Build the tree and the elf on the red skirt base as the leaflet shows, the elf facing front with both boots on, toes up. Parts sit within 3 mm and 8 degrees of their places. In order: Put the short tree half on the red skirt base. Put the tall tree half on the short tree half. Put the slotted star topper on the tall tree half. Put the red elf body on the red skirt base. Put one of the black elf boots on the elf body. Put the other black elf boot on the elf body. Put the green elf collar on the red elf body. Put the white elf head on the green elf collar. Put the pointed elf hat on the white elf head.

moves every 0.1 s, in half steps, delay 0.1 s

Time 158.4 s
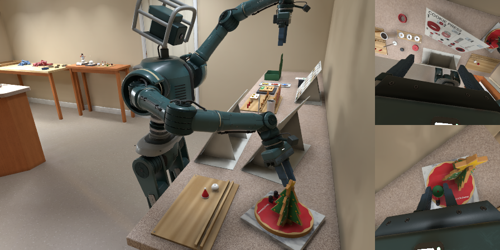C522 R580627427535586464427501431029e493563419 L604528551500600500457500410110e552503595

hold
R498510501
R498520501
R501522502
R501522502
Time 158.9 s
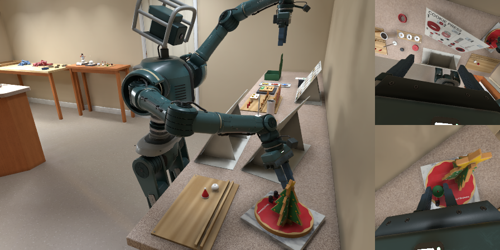C522 R580630427534587463427500432029e493564420 L604528551500600500457500410110e552503595

R500530500
R501540502e507512505
R501540502500500500497
R501532502
R501520502
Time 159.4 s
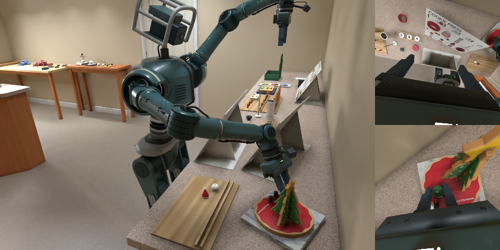C522 R580639427534586463427500432029e495568421 L604528551500600500457500410110e552502595

R501510502
hold
hold
hold
R501504502503498501514
hold
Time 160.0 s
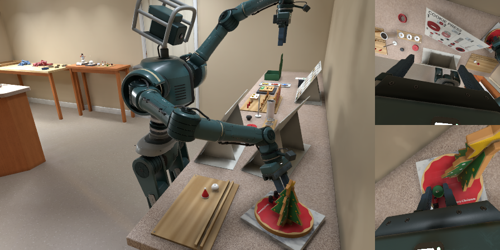C522 R580640427534586463427500432029e495569421 L604528551500600500457500410110e552502595

R500502500500500500500
hold
R498490501
R496474505
R486464512500506500500
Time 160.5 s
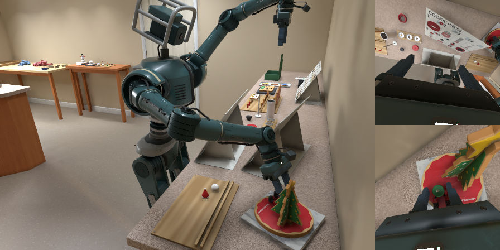C522 R580639427534587464427500431043e495569421 L604528551500600500457500409110e552503595

R473464522500516500500
R448470534500530500500
R420476546500542500500
R399488553500552500500e493492495
R383502553500558500500e497502499
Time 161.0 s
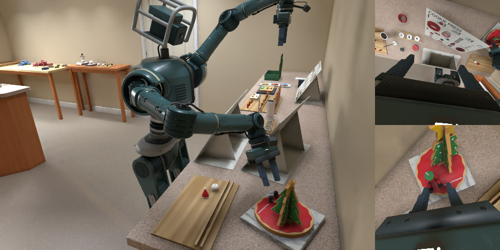C522 R566631436525587456412501452043e492565419 L605528551500600500457500410110e552503595

R378516552498558501500e497516499
R377524554499554503500e497524499
R382530556501544502500
R394534556500532500500
R412536551499520503500
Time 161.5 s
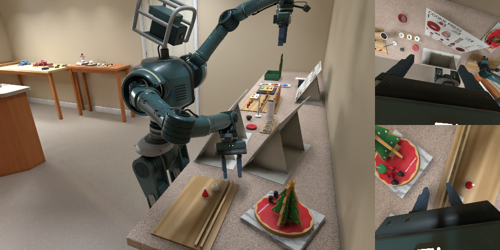C522 R534636451503587450400501497043e491569418 L604528551500600500457500410110e552503595

R438534541
R463528528
R482516512
R493506504
hold
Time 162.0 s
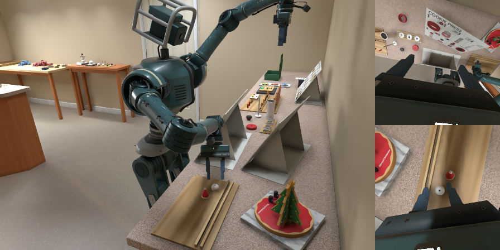C522 R522643459499586450400500503043e491577420 L604528551500600500457500410110e552503595

R500502500
hold
hold
R499516503
R500534504500498500500
R502544504
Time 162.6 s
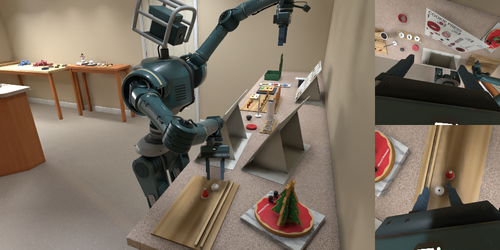C522 R522644459498587450400500503043e491578420 L604528551500600500457500410110e552503595

R501542502e507514508
R498536501
R500524500
R500512500
R500510500502500499485
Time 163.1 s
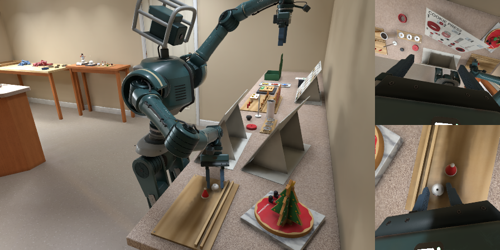C522 R522653459499586450400500502042e493582422 L604528551500600500457499410110e552503595

hold
R499506498501500502500
hold
R500496500
R503482501501498502500
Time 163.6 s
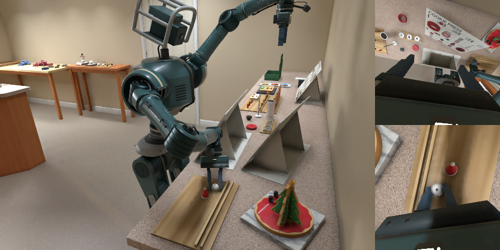C522 R522655459499586450400500502029e492583422 L604528551500600500457500410110e552503595

R506466499500494500500
R519458489500482500500
R540454478500466500500
R570450461500448500500
R594448450501434502500
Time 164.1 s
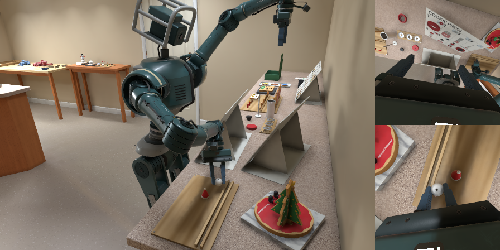C522 R526646457506587450401500488029e491576420 L604528551500600500457500410110e552503595

R606448444501426502500e460434474
R609450442500420500500e455442477
R611452441500418500500e455456481
R611456441502422499500e463470486
R607462441502430499500e484478495
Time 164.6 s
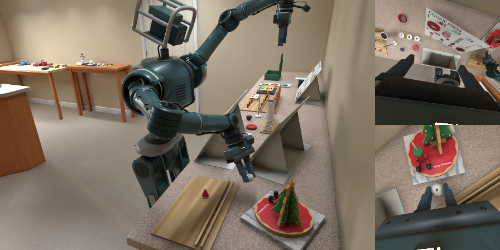C522 R554632442536587466432499427029e481561414 L604528551500600500457500410110e552502595

R600470445500440500500e509486504
R582484455500460500500e520498507
R560498467502480499500e525506509
R532506483e517504506 Le500502500
R512506493499498498500
